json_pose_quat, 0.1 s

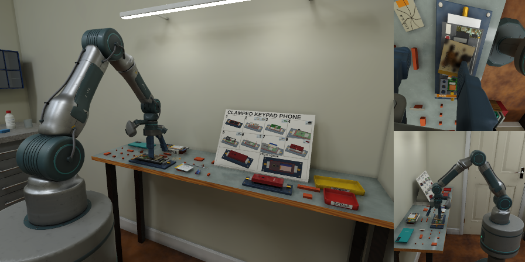R 538 37 40, -7 -4 -100, -99 16 6, 85. Base. Camera -331 -626 405, 88 42 -22, 43 -90 1
{"arm": {"position": [0.538, 0.037, 0.040], "rotation": [0.039, 0.648, -0.761, -0.009], "gripper": 0.085}, "base": [0.000, 0.000, 0.000]}

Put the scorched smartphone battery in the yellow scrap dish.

{"arm": {"position": [0.545, 0.036, 0.038]}}
